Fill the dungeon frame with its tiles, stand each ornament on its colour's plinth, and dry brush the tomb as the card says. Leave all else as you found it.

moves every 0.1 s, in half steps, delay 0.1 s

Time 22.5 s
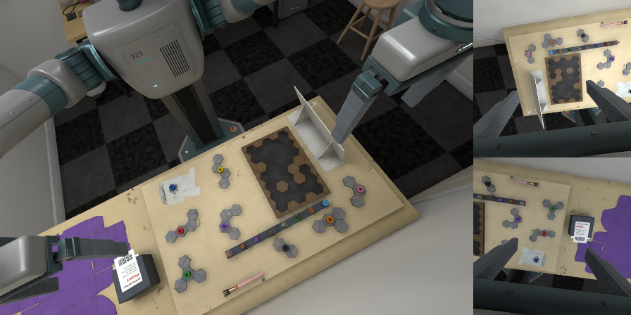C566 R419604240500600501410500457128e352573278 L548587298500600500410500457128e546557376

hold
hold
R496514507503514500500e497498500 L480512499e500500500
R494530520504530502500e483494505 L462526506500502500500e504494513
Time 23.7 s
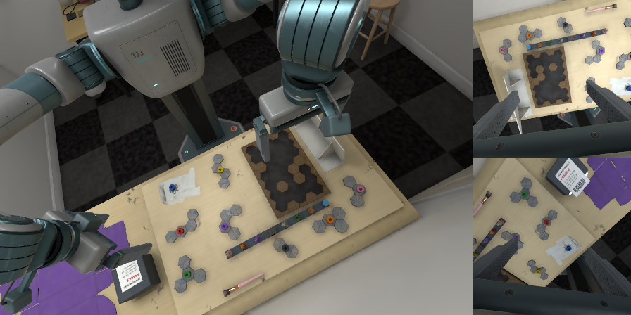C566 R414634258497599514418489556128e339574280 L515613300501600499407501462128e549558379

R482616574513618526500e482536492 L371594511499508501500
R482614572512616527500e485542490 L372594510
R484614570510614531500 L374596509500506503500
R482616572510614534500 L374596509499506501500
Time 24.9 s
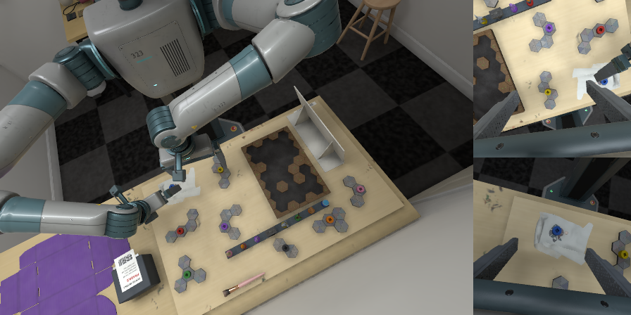C566 R406693293491590543591489541128e336593276 L451663304501600497403501474128e524572345

R495566527501538518460e506556492 L374596511496506501500
R498552516501520510460e510542493 L374596511497508503500
R500530508500508503471 L374596511499508501500
R501514504 L375596510499508501500
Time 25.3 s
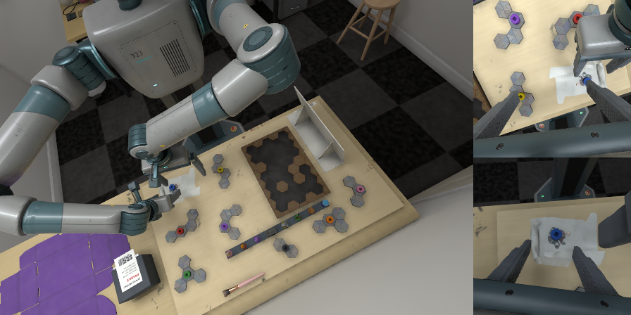C566 R404705297491588546598500519064e336603274 L429679305501600496403500478128e506581333

L384588510497506500500e385562459
L399580509497506500500
L425574507
L447572505499504501460
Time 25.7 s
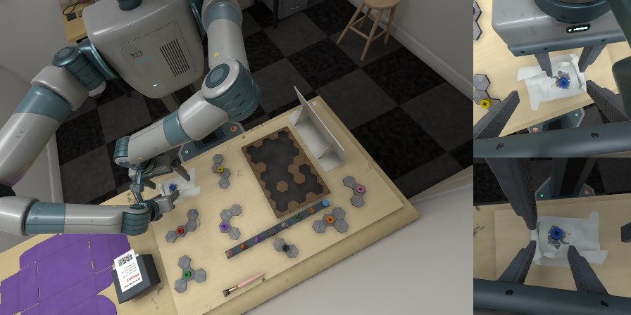C566 R404706297492588546598499518060e337604274 L409695306502600496402501481128e486592325

L470562503499502501460
L486550502499502501460e489548494
L497530503499500501460e499540496
L498514504499500501460
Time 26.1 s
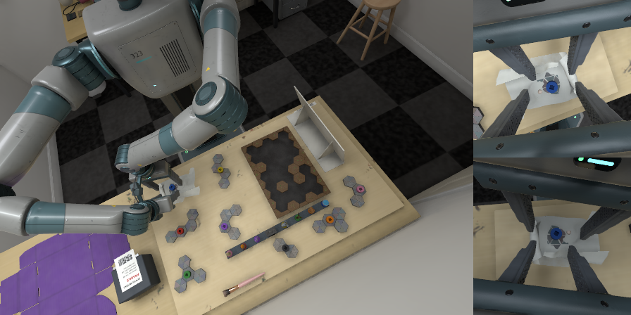C566 R404706297492588546598499518060e337604274 L404705306502600496402501483073e478600323

L500502503499500501484
hold
hold
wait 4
R503496506 L503496506
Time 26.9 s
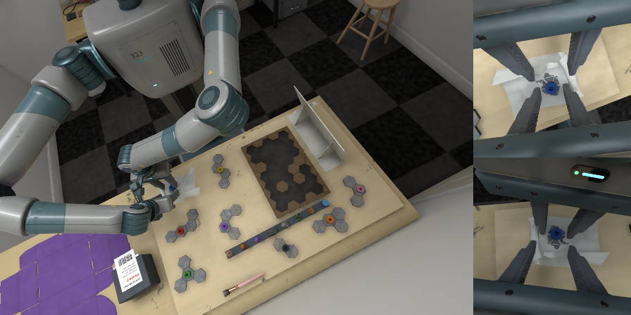C566 R404706297492588546598499518060e337604274 L404706306501600495402500483042e479603323

hold
hold
hold
hold
R500512503 L501504501500500500488
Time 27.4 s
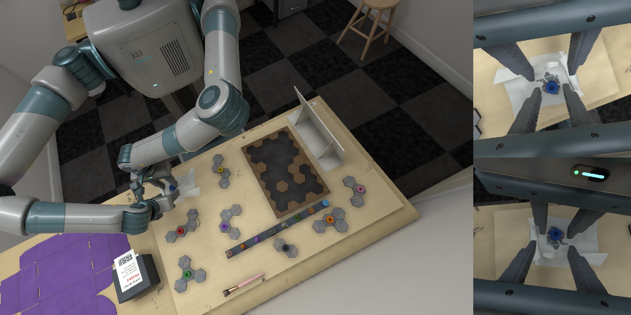C566 R405706298492588546598499518060e337604274 L404706306501600495402500483042e479603323

R501524504500500503500 L501510499
R501534504 L501516499
R503534503 L501518499
R501530501 L501518501
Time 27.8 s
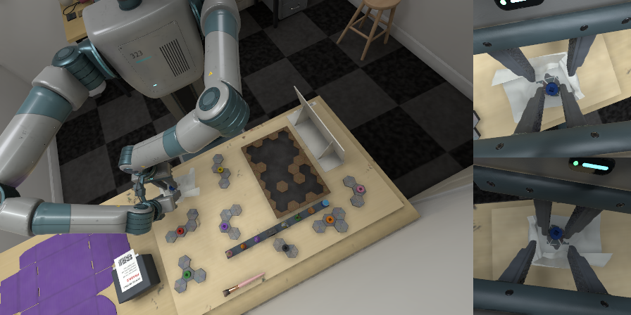C566 R405710298491588546598501518060e338606273 L404708306501600495402500483030e479604323

R500524503 L501514501e504530499
R500514503 L500510503e507534499
Le514534500
hold
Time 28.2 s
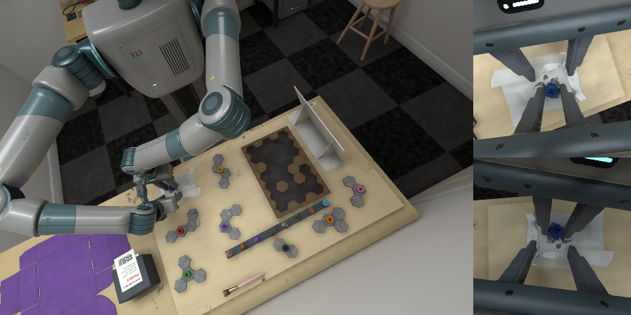C566 R405713298491588547598500518060e339608273 L404711306501600495402500483030e480608323

L503500500
hold
L501498501499500499470
hold
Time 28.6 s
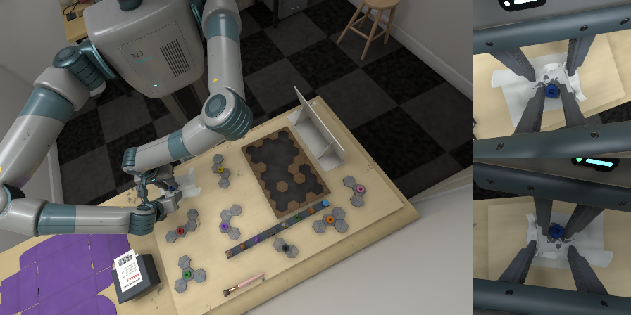C566 R405713298491588547598500518060e339609273 L404711306501600495402500483026e481610323

hold
hold
L501498504
L501494510
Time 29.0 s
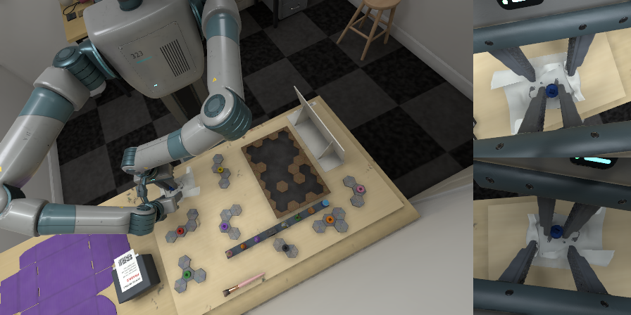C566 R405713298491588547598500518060e339609273 L404711306502600495402501483023e480610323

L501492518
L499490525
L498490530
L498488532501500501500
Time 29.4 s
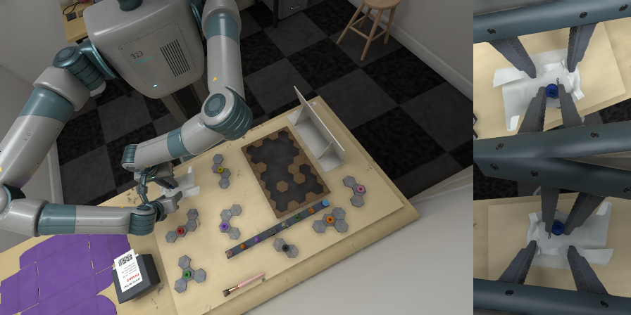C566 R405713298491588547598500518060e339609273 L404710308502600494402501483023e481610323

L497490535
L496490537
R500508500497500500500 L495490535
hold
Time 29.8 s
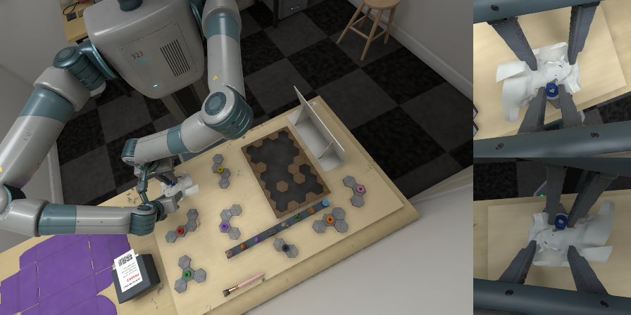C566 R405713298491588547598500519060e339609273 L404709312502600493402500482023e481608323

hold
L500496511
hold
hold
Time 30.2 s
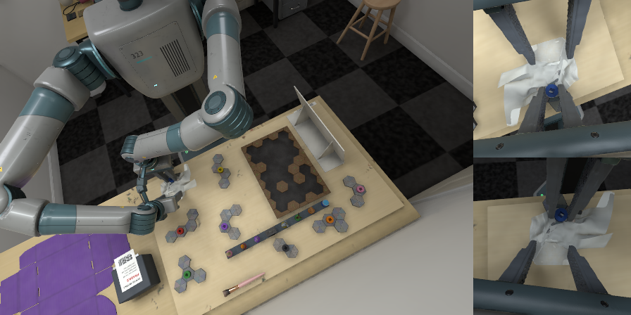C566 R405713298491588547598500518060e339609273 L404708314501600494402500482023e481608323

hold
hold
hold
hold
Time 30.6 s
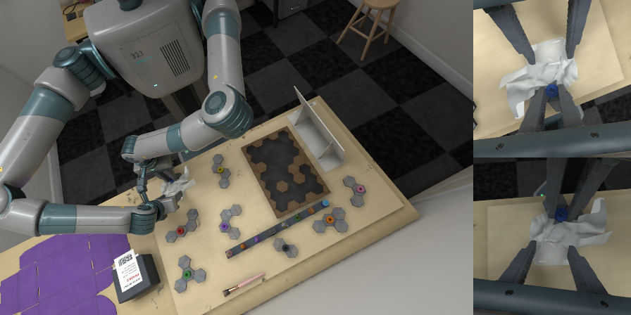C566 R405713298491588547598500518060e339609273 L404708314501600494402500482023e481608323

hold
hold
hold
hold
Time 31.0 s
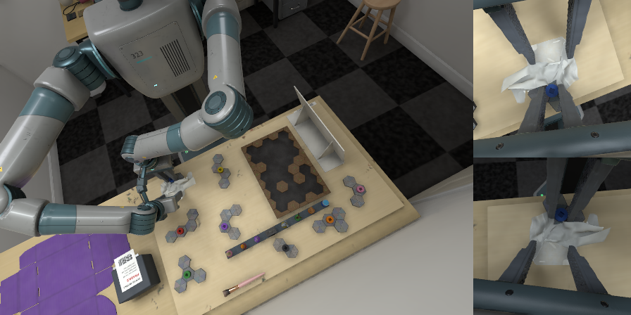C566 R405713298491588547598500518060e339609273 L404708314501600494402500482023e481608323

hold
hold
hold
hold
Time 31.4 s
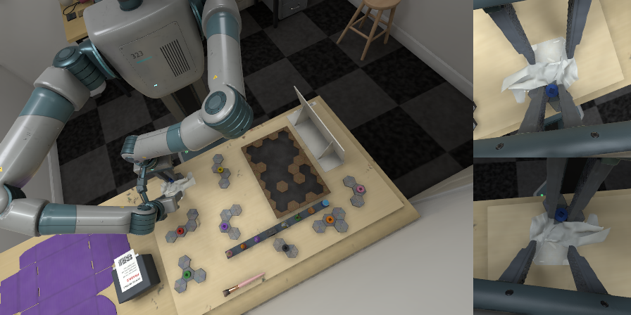C566 R405713298491588547598500518060e339609273 L404708314501600494402500482023e481608323

hold
hold
hold
hold
hold
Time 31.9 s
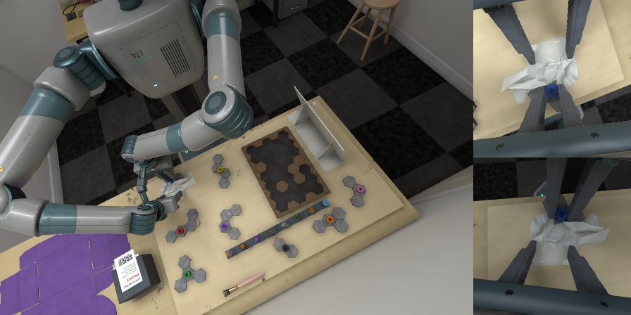C566 R405713298491588547598500518060e339609273 L404708314501600494402500482023e481608323

hold
hold
hold
hold
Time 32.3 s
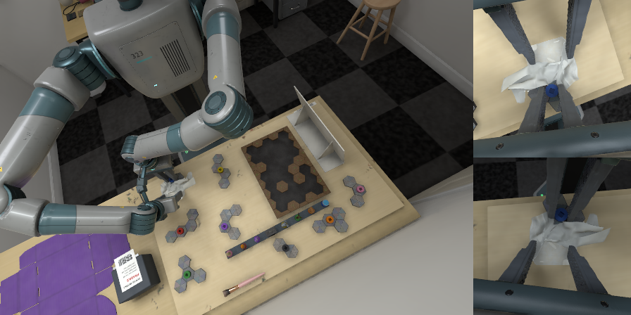C566 R405713298491588547598500518060e339609273 L404708314501600494402500482023e481608323

hold
hold
hold
hold
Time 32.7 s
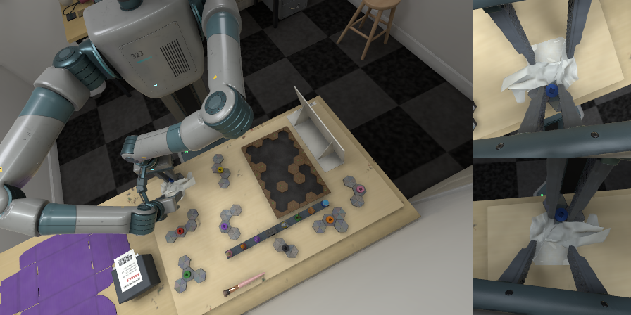C566 R405713298491588547598500518060e339609273 L404708314501600494402500482023e481608323

hold
hold
hold
hold
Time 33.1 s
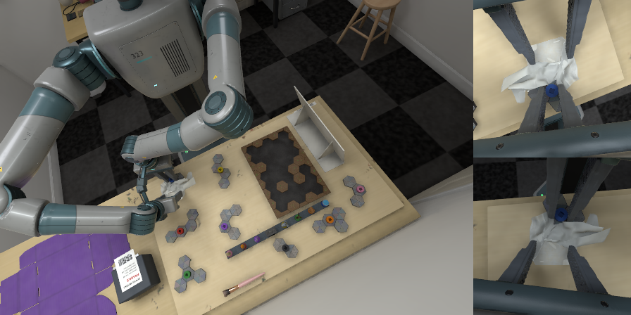C566 R405713298491588547598500518060e339609273 L404708314501600494402500482023e481608323

hold
hold
hold
hold
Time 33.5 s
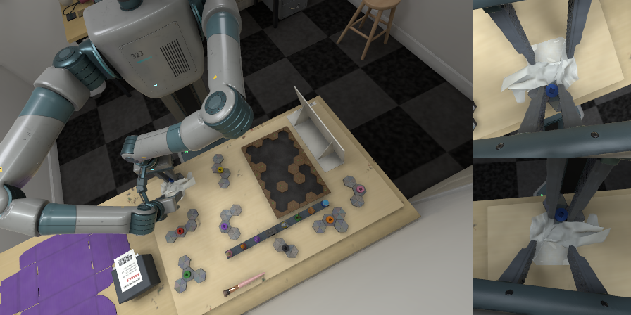C566 R405713298491588547598500518060e339609273 L404708314501600494402500482023e481608323

hold
hold
hold
hold
